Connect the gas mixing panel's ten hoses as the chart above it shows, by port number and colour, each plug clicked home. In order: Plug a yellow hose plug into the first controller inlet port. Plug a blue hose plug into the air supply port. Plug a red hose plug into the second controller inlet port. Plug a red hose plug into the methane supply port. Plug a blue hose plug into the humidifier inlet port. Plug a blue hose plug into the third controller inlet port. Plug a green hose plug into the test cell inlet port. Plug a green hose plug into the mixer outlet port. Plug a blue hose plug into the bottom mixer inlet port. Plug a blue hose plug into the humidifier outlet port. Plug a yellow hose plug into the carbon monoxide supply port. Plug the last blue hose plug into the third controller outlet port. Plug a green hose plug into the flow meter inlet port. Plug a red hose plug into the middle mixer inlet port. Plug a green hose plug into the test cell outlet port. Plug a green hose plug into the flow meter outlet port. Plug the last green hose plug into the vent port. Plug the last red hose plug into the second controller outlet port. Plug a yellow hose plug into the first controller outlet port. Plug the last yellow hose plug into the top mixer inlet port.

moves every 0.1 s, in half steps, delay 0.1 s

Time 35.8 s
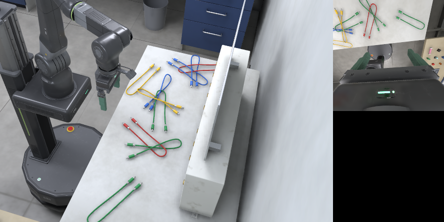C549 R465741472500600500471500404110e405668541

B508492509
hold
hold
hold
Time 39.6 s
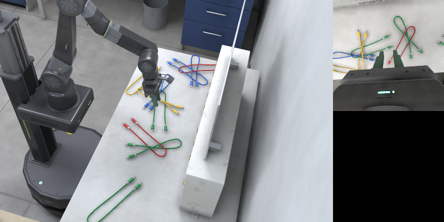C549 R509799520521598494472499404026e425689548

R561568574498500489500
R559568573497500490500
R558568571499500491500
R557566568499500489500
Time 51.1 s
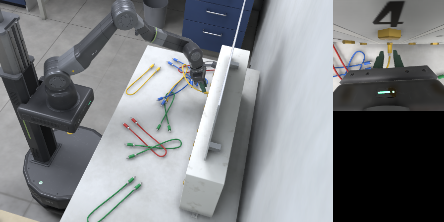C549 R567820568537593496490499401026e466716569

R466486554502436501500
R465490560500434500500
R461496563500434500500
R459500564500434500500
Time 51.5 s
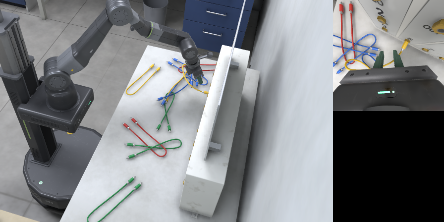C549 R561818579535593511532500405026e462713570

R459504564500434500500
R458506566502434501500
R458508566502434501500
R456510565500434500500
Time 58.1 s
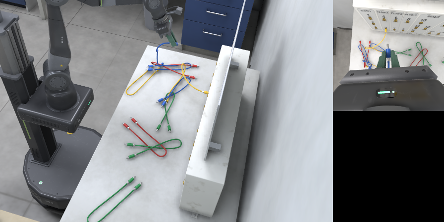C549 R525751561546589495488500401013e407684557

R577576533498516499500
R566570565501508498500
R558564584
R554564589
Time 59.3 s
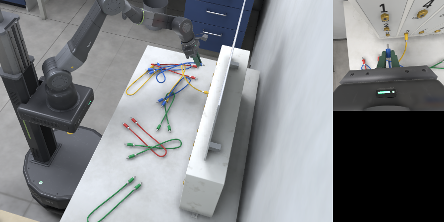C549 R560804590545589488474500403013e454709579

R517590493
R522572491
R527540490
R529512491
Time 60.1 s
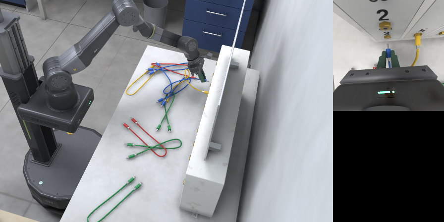C549 R569827587545589488474500403013e468722582

R508496494499504502500
R520496492501506503500
R522498493
R517496493500502500500
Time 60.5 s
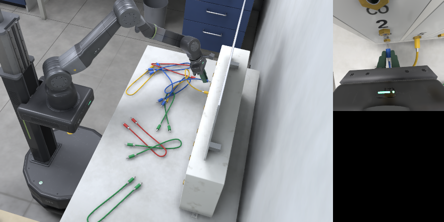C549 R572827586543589487471500404013e470725581

R519496494
R522498491
R527498490
R527498490
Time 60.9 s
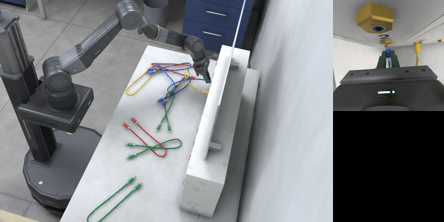C549 R575826586542590487471500404013e472727581

hold
R517498493
hold
hold
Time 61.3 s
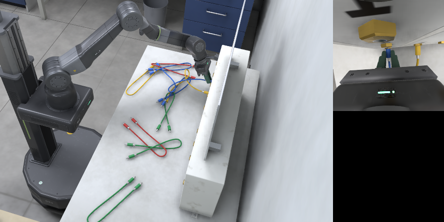C549 R576826585541590487471499404013e473728581

R506498496
R496498499
R494498498
hold
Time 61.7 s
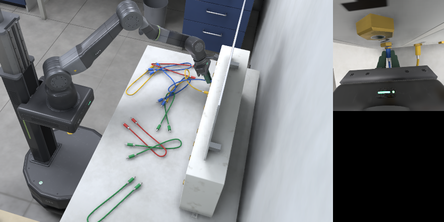C549 R576827585543589487471500404013e472727581

hold
hold
R495498496500500500513
hold
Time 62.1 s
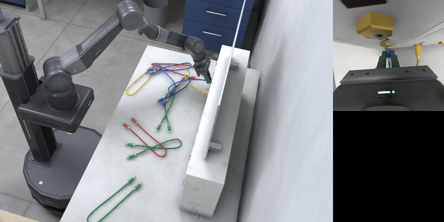C549 R576827585543589487472500404013e472727581

hold
hold
R496496499
R493488502
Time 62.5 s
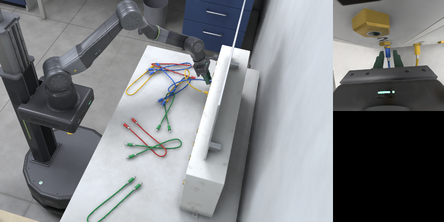C549 R575826585543589487472500404026e472727581

R486474504
R473468512499486502500
R461468522500466506500
R447468537501450511500
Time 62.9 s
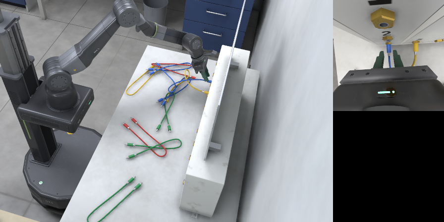C549 R571822587543590490479499402026e469723581

R430466548502440513500
R418464554500436513500
R413464557498436512500
R412466558495436513500
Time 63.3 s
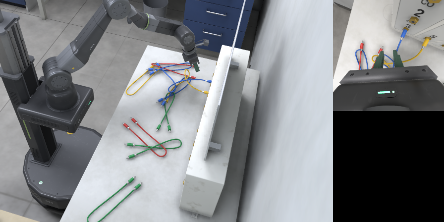C549 R554813600534594510531499405026e456710580

R410468558495436513500
R411470556494436513500
R411472554492436512500
R414474553490436511500
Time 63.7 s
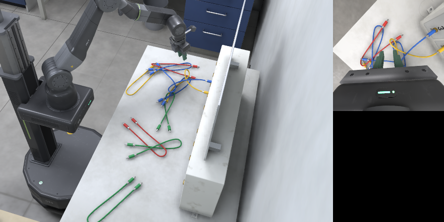C549 R537808611520596518568499426026e449705580

R418476548490436509500
R429484539489442507500
R445490530490450505500
R464496519492462504500
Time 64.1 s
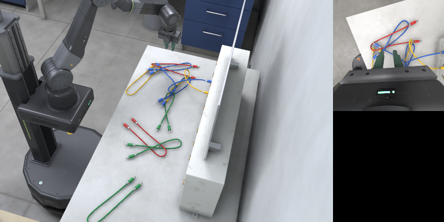C549 R521804622507599516593499464026e441701583

R480498510495474502500
R490500503497486501500
hold
hold
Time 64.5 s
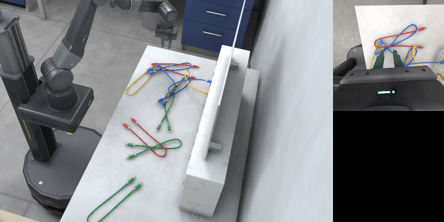C549 R517804624503599513598500481026e440701585

R503496499502508501500
R508496501503518499500
R522502503503530499500
R533512507503540499500
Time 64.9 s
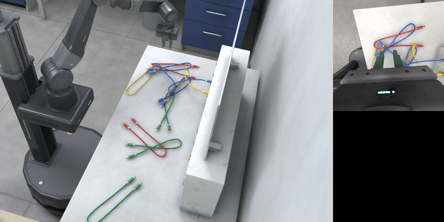C549 R519803624504599514596500471026e440701585

R552524509505550498500
R564532511505558498500
R570540512503562497500
R572544512504562495500
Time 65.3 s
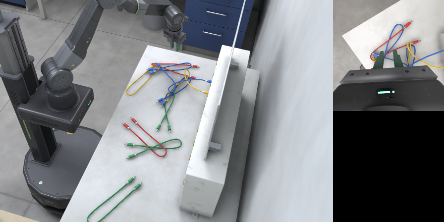C549 R532810626511598513577500436026e447707589

R572546512504562495500
R573548510504562495500
R571548510502560494500
R564548510502558494500
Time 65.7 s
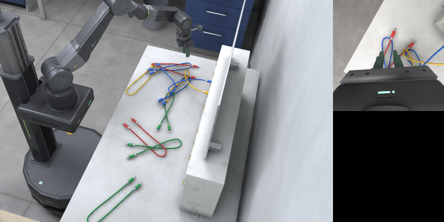C549 R550822629520598507533500406026e461723596

R551542507500552494500
R537534504500544494500
R523520502502532494500
R511512499501520496500
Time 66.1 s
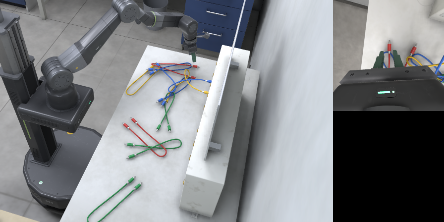C549 R559830631524597500500500400026e467733601

R504504499501510498500
hold
hold
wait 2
R497512497
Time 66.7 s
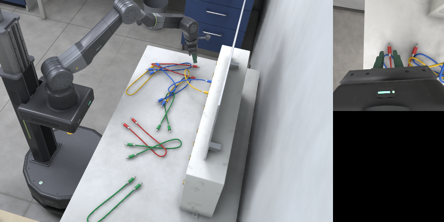C549 R560831631525597499496500400026e468734601

R498528493500502500500
R500538494
R499538496
R499530497
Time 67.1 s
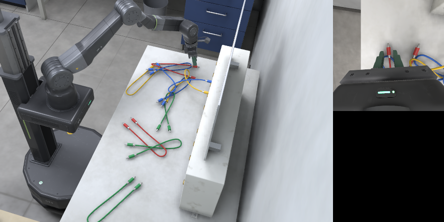C549 R560837630525597499495500400026e469737602

R498520499
R496510499
hold
hold
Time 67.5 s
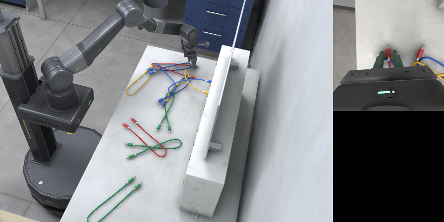C549 R560842630525597499495500400026e470739602

R498498499500500500474
hold
hold
hold
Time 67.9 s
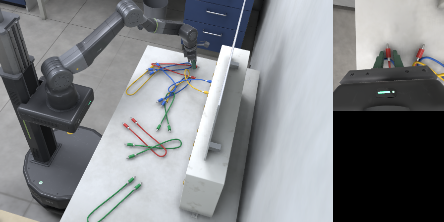C549 R560842630525597499495500400025e470739602

hold
hold
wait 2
R499478497
R497456497
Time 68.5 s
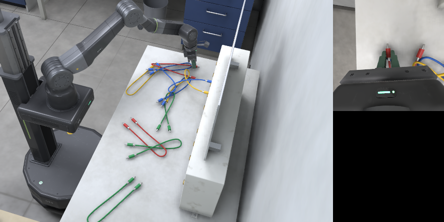C549 R560842630525597499495500400012e470739602

R491430495
R486410491500502500500
R482388490
R479378486500502500500
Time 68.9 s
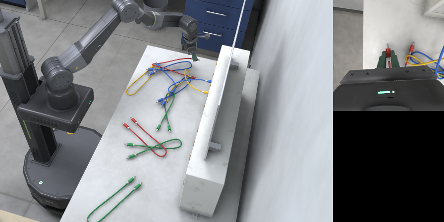C549 R558822628525597499494500400012e464728599

R479372486
R479372486498502499500
R479374486
R479374486500502500500
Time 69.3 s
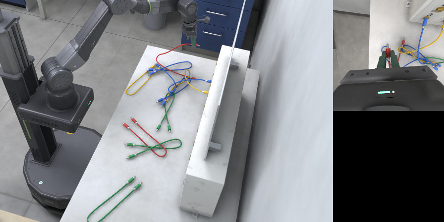C549 R554797626526597498493500400012e457718594

R478374484500502500500
R477374479501502498500
R474380466
R467390448500502500500
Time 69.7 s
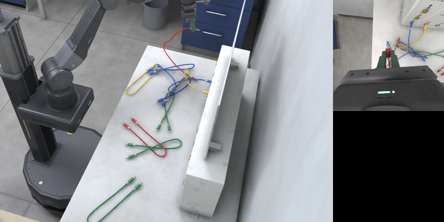C549 R550770622527596498492500400012e449709589

R462404427
R457420411
R453442397
R450464387498502499500
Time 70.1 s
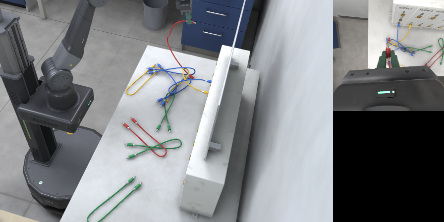C549 R542750605527596498491501400012e439699579

R452482382
R453492380
R453496380
R453496380
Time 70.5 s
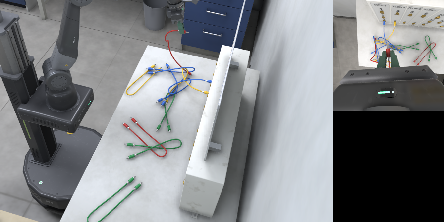C549 R531747579527596498490500400012e426690566

R453498380
R453498380499500502500
R453498380
R455500381
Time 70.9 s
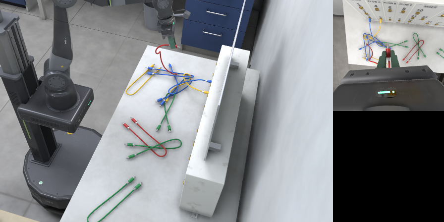C549 R521747553527596498490501400012e414686557

R461506381498504499500
R474514381499506497500
R509536401498514493500
R544558433498522489500
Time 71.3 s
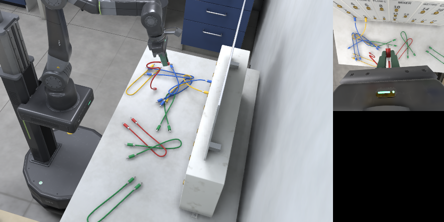C549 R514749527529596497487501401012e407684551

R570572488495522490500
R578576538496516492500
R572574574
R562568591
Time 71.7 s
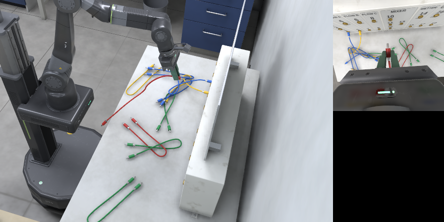C549 R529765526533594491473500404012e419687551

R558568594
R556574589501500498500
R550586575
R543596559
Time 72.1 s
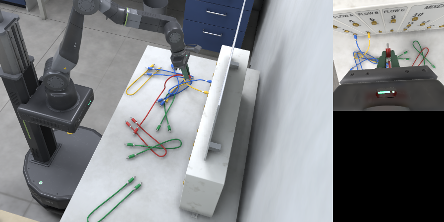C549 R542781545534594490473499404012e434692557

R533604539
R524610521
R516614508
R515612501
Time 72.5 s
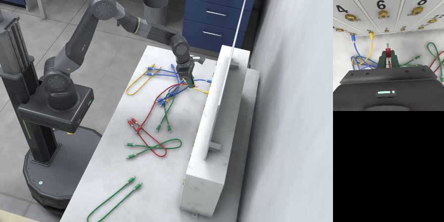C549 R549805552534594490473500404012e449701561

R518600496
R523582493
R529548491
R529516489
